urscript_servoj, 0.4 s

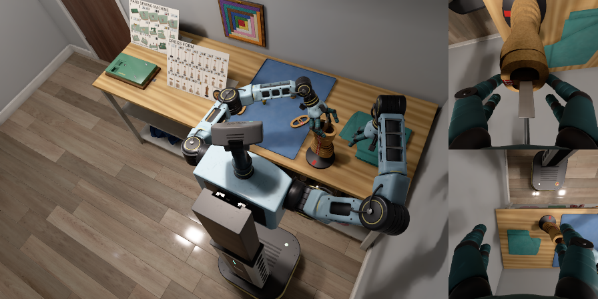R joints 15 134 11 108 -40 99 111, 333 -343 491, 0 0 -100, 0 100 0, 112, tips 19 -66 131, 19 66 131, -19 66 131, -19 -66 131. L joints 86 6 -82 68 -71 68 44, 487 -146 279, -13 -59 -80, 97 -23 1, 62, tips 20 41 131, 19 -37 131, -19 -47 131, -19 47 131. Torso joints 758. Base. Camera -330 -334 1504, 37 38 -85, 50 -85 -16
servoj([0.2659, 2.3430, 0.1899, 1.8852, -0.6901, 1.7323, 1.9287]) # right
rq_move(0) # right
set_thumb([0.019, -0.066, 0.131]) # right
set_index([0.019, 0.066, 0.131]) # right
set_middle([-0.019, 0.066, 0.131]) # right
set_ring([-0.019, -0.066, 0.131]) # right
servoj([1.5036, 0.1055, -1.4366, 1.1897, -1.2410, 1.1841, 0.7703]) # left
rq_move(114) # left
set_thumb([0.020, 0.041, 0.131]) # left
set_index([0.019, -0.037, 0.131]) # left
set_middle([-0.019, -0.047, 0.131]) # left
set_ring([-0.019, 0.047, 0.131]) # left
set_torso([0.758])
set_base([0.000, 0.000, 0.0000])

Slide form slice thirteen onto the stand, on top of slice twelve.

servoj([1.5078, 0.1284, -1.4304, 1.2033, -1.2348, 1.1950, 0.7648]) # left
rq_move(99) # left
set_thumb([0.020, 0.044, 0.131]) # left
set_index([0.019, -0.041, 0.131]) # left
set_middle([-0.019, -0.050, 0.131]) # left
set_ring([-0.019, 0.050, 0.131]) # left
